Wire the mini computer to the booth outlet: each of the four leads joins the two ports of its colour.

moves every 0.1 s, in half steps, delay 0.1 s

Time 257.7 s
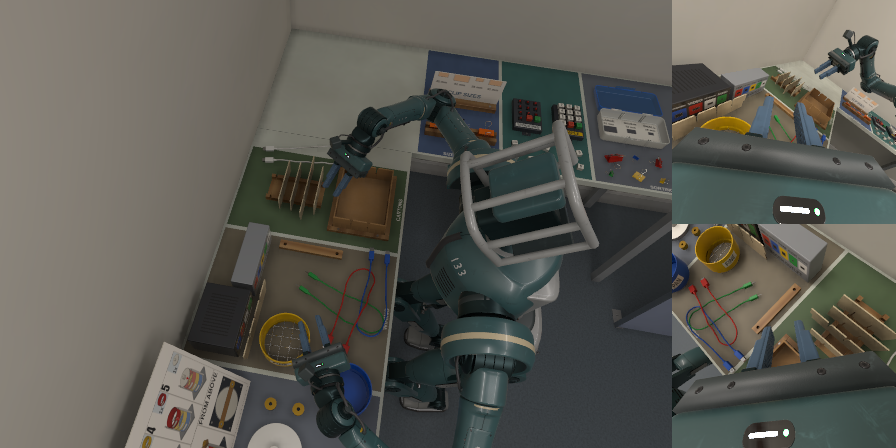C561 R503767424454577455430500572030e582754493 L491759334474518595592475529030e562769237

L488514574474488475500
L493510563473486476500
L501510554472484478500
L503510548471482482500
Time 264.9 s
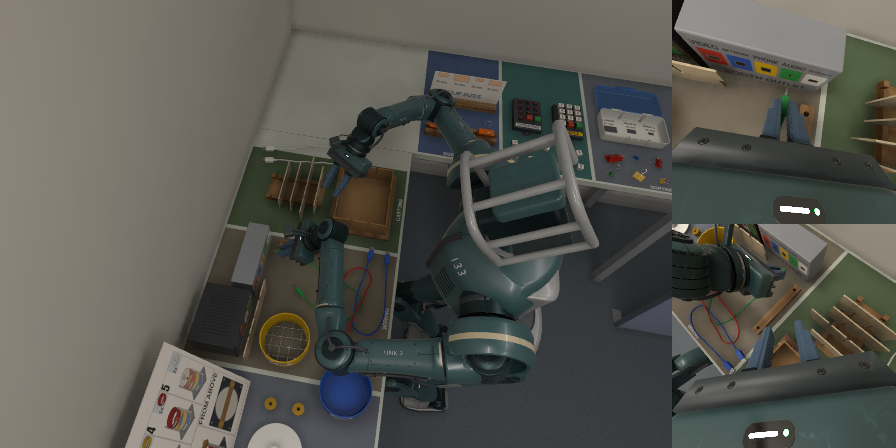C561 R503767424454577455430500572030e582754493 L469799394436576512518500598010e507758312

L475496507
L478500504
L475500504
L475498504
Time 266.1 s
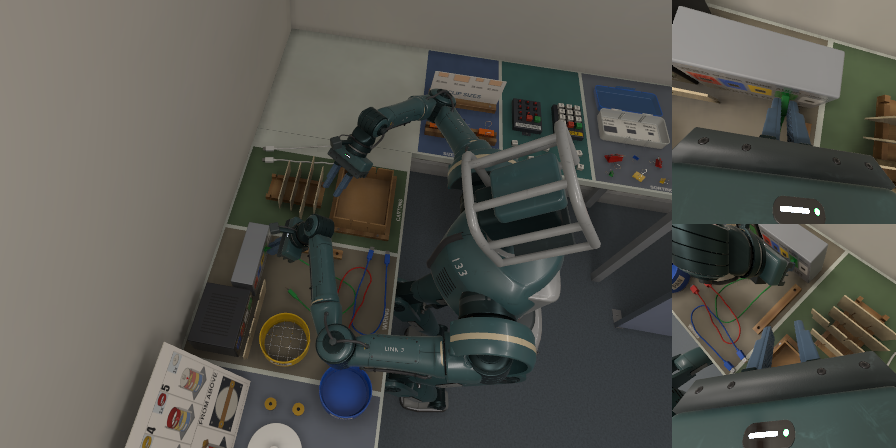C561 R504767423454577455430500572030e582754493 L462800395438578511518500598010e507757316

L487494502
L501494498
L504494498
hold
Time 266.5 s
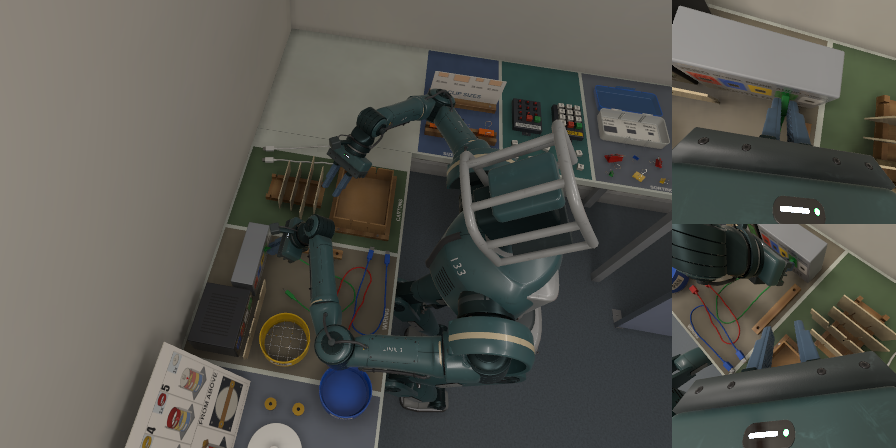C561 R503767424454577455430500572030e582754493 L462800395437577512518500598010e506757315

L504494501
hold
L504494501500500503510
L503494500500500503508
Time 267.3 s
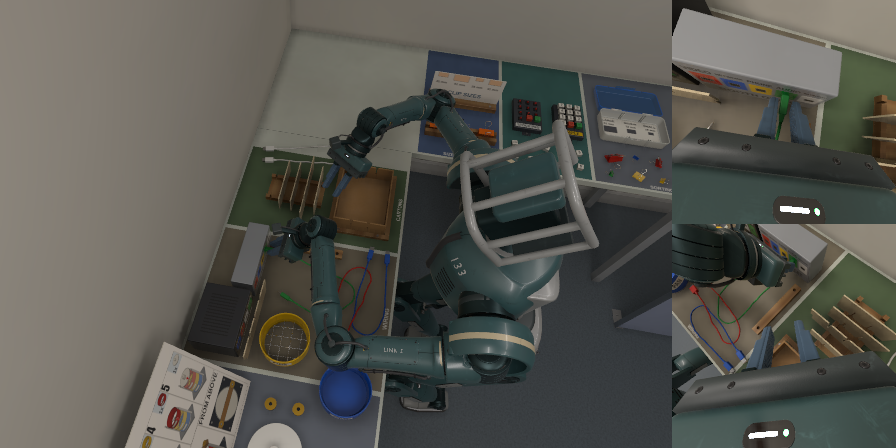C561 R503767424454577455430500572030e582754493 L463799395436576512518500598018e507757314

hold
hold
hold
hold
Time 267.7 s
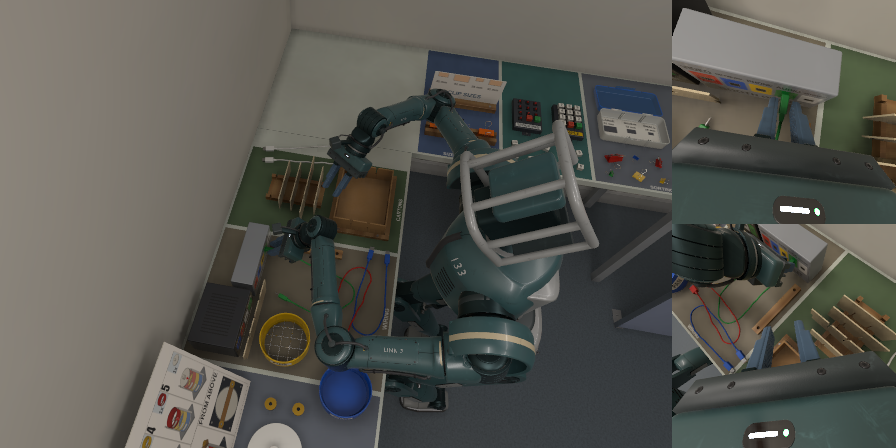C561 R503767424454577455430500572030e582754493 L463799395436576512518500598018e507757314

hold
hold
hold
hold
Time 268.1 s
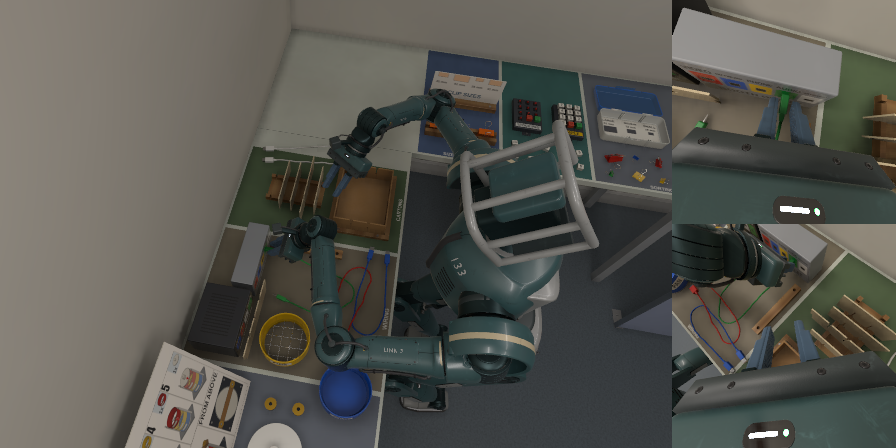C561 R503767424454577455430500572030e582754493 L463799395436576512518500598018e507757314

hold
hold
hold
hold
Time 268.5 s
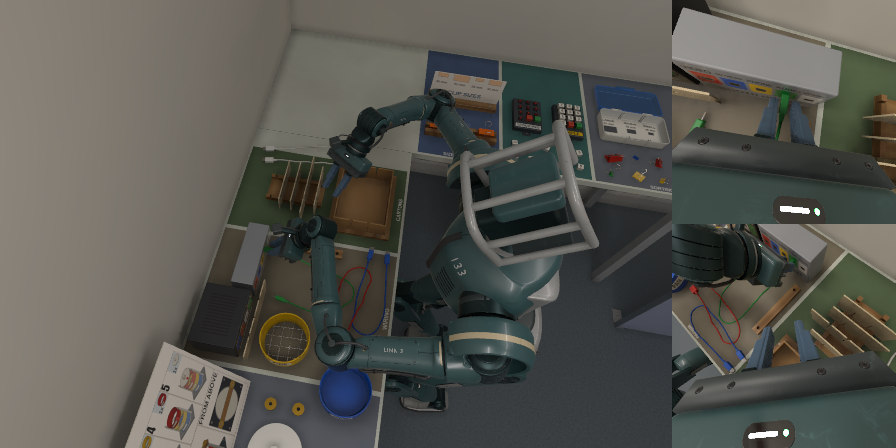C561 R503767424454577455430500572030e582754493 L463799395436576512518500598018e507757314

hold
L503498500
L518480497498504499500e495484490
L535460488500508497507
L545460457498514496500
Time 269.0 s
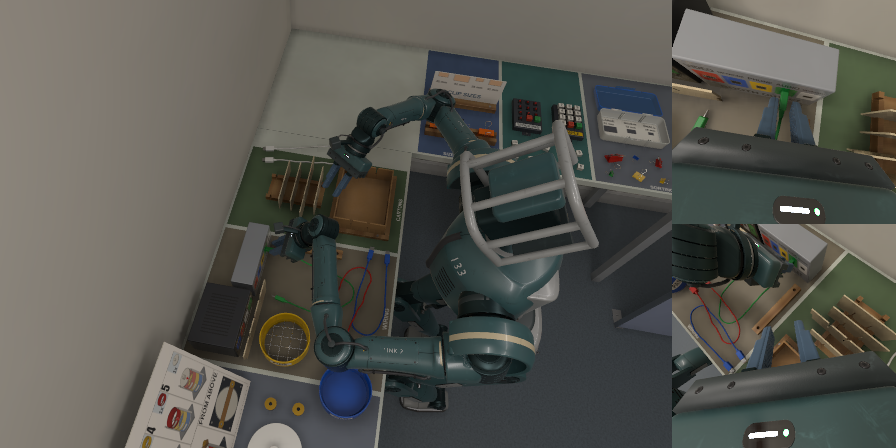C561 R503767424454577455430500572030e582754493 L466795394437576514521500598023e506755312

L548474428497518495500
L544488408497520495500
L540498400498522493500
L537510397498522493500
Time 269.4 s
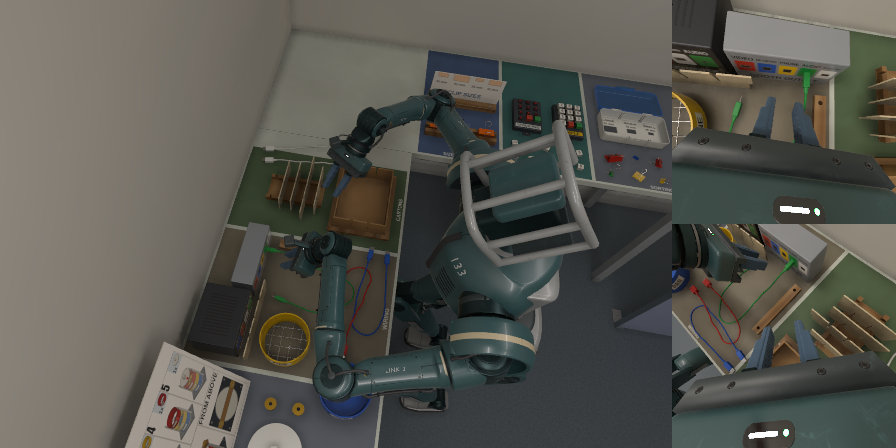C561 R503767424454577455430500572030e582754493 L474791380441578520532500595025e506753298

L536516401498522493500
L530520420497522495500
L522520442497520495500
L512514471497512495500
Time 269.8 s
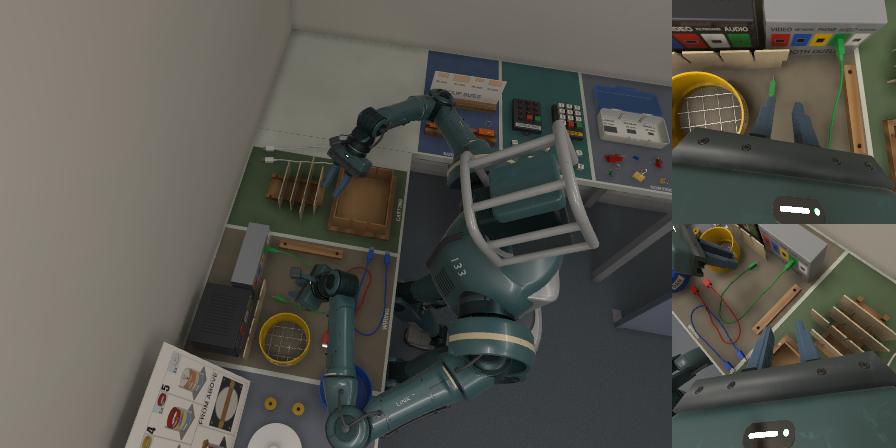C561 R503767424454577455430500572030e582754493 L482795361449581528548500588025e514754270

L505506488
hold
L500500500500500500500
hold
hold
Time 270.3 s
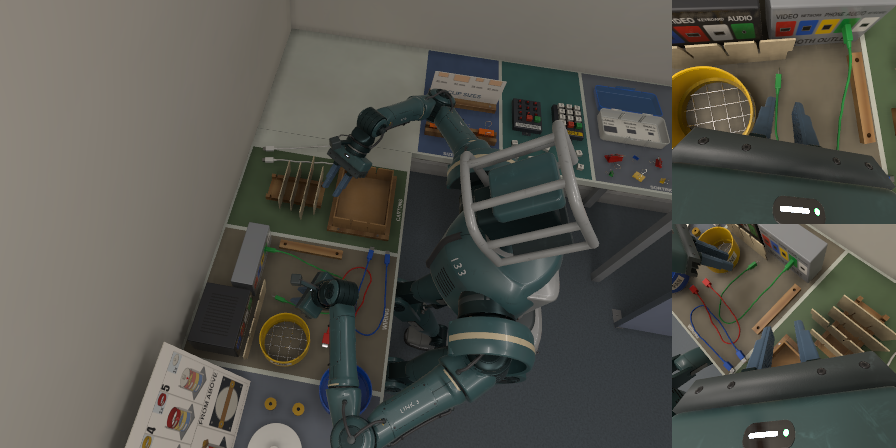C561 R503767424454577455430500572030e582754493 L482795359451582529550500587025e515754269

L473516503498492496500e491498516
L448536508497486492500e485504532
L443554514497484492500
L454564513497486492500
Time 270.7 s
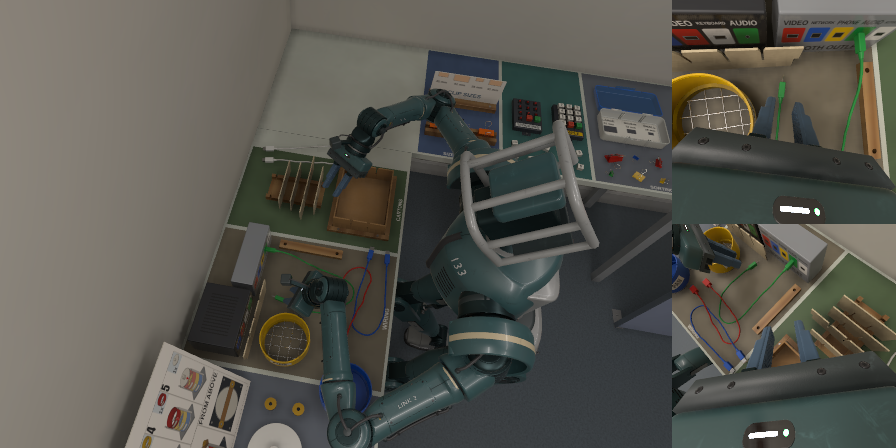C561 R503767424454577455430500572030e582754493 L474802361452585524543499590025e512755274

L467556511498490496500
L478538507
L490518505
hold
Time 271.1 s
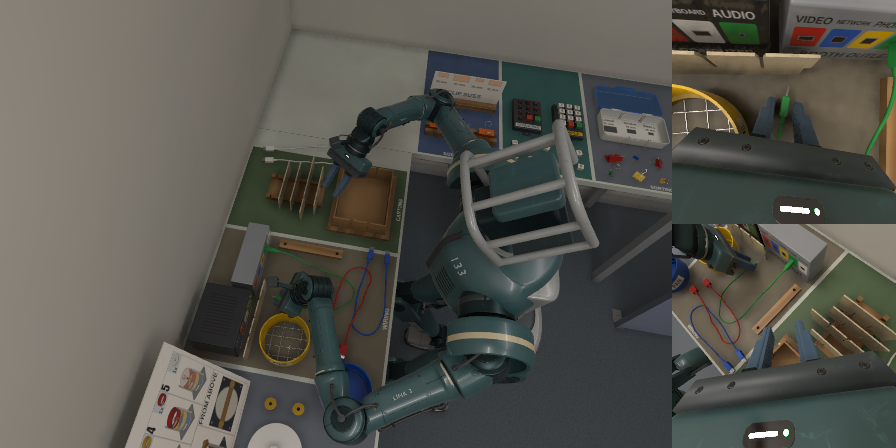C561 R503767424454577455430500572030e582754493 L469810362453586521539499592025e512759278

hold
L500500500500500500475
hold
hold
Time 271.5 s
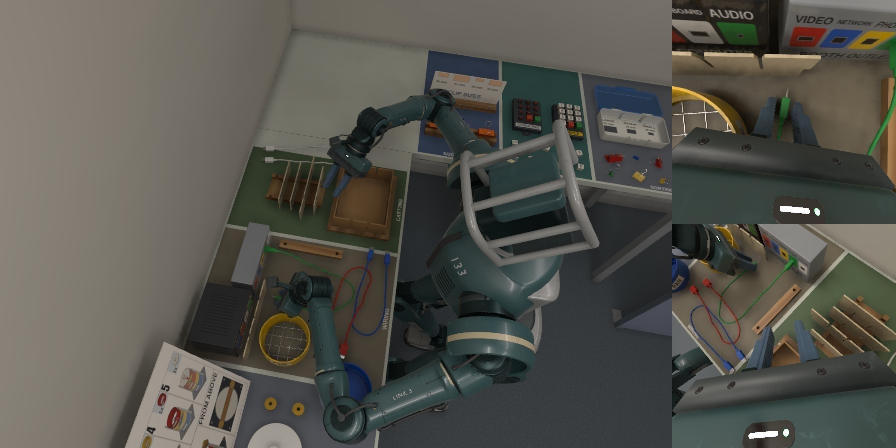C561 R503767424454577455430500572030e582754493 L469810363453586521539499592014e512759278

hold
hold
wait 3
R484506478502490501484 L503482500500498500500
R465514455505480504500 L503462497500494500500
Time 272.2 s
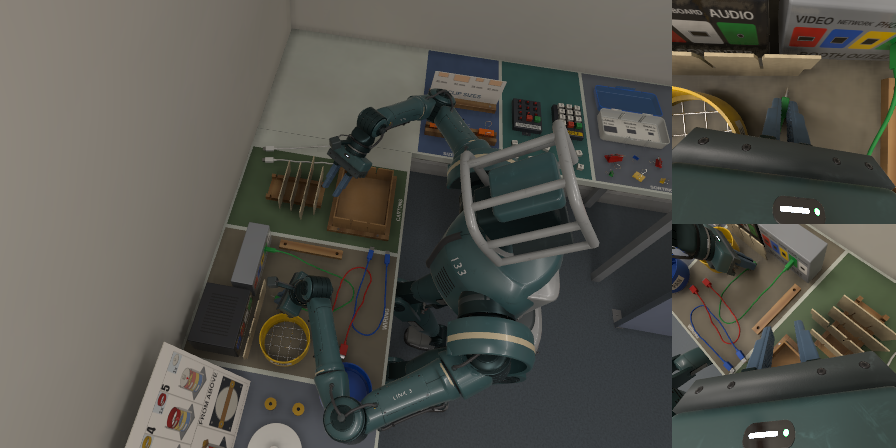C561 R503767424454577455430500572030e582754493 L469810363453586521539499592009e512759278

R448522435506476502500 L499440489500488500500
R439524427506476502500 L496430478500484500500
R436526422505476504500 L490436460500482500500
R434526421505476504500 L484454443498480499500
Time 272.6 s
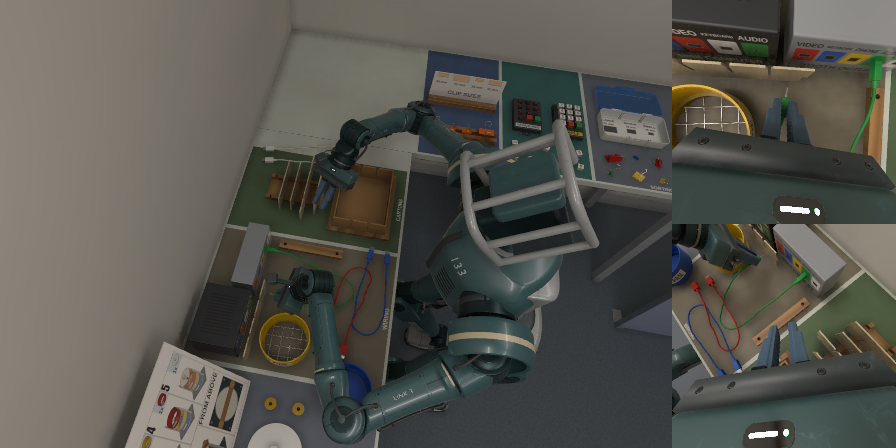C561 R493771412460577451420497560014e566761485 L469800360451586517532499595009e511755277

R434528421505476504500 L481472443500480500500e509476468
R436528422505476504500 L485484457500482500500e506484481
R436534425505476504500 L491492476
R437540426505476504500
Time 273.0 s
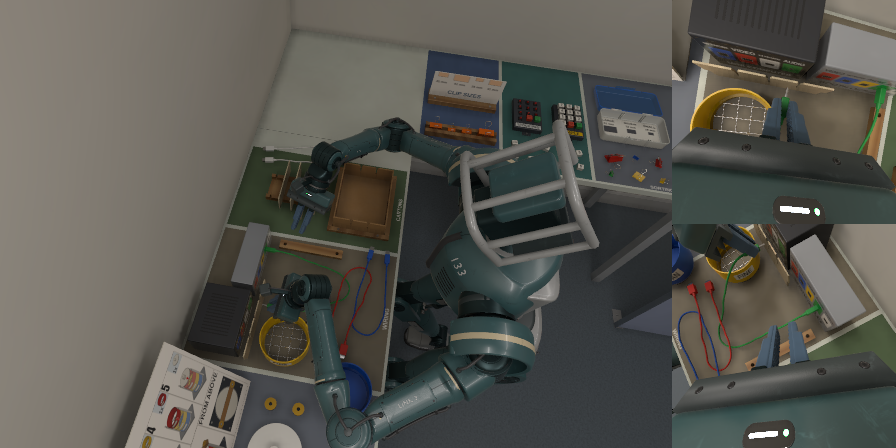C561 R478778394468578447410493543014e545765467 L466792349449586510518499598009e512750271

R440548429505476504500
R445552435505476504500
R456546448505476504500
R468534464505478504500
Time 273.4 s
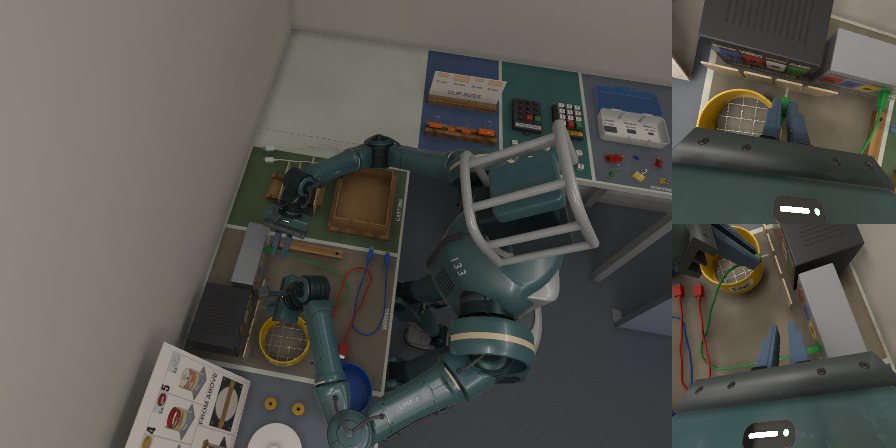C561 R466787379477580444404490526014e535766453 L466792349449586510518499598009e513750271

R483520483
hold
R500500500499500502500
hold
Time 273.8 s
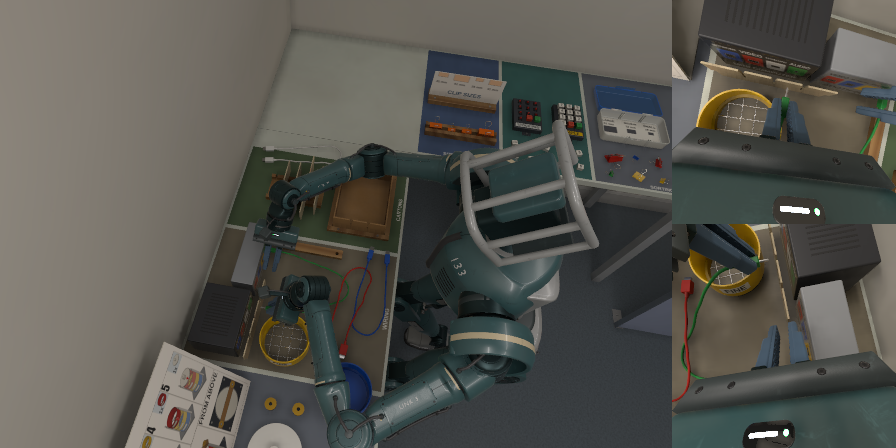C561 R463791376480580444402488518014e533766449 L466792349449586510518499598009e513750271

R500500500500500500500
hold
hold
R489520488
R481540476
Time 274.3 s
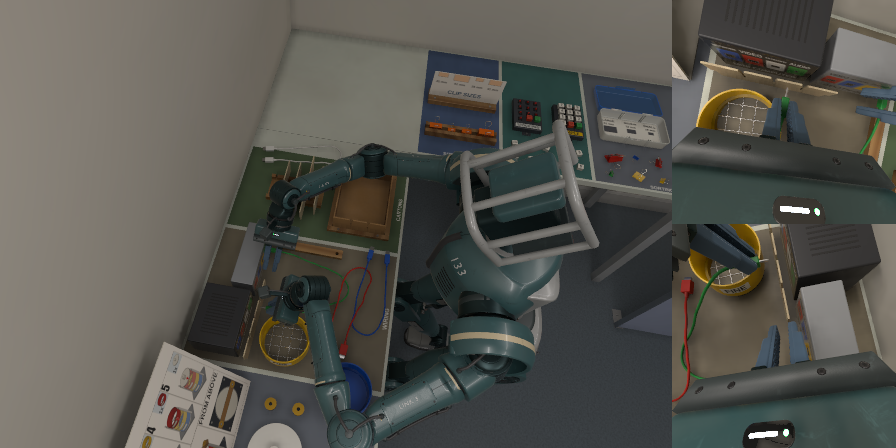C561 R462792375479580444402487518014e533766449 L466792349449586510518499598009e513750271

R483546471
R489536477
R493524483
R495518488
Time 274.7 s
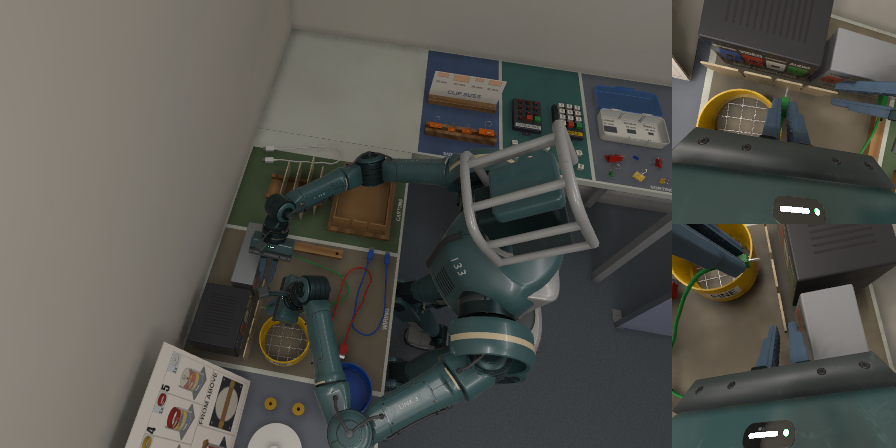C561 R460800370480580444402488518014e532768443 L466792349449586510518499598009e513750271

hold
hold
R500500500
R500500500500500500486
hold
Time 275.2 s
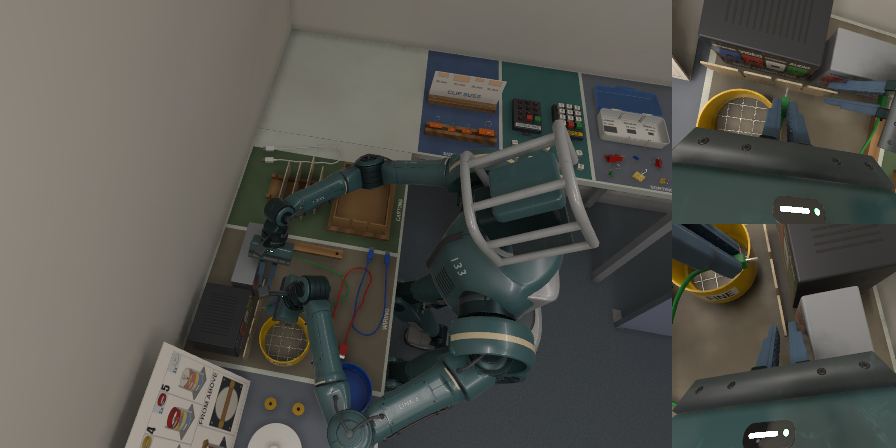C561 R459801369480580444402488518014e532769442 L466792349449586510518499598009e513750271

hold
hold
hold
hold
R513500501500504497500
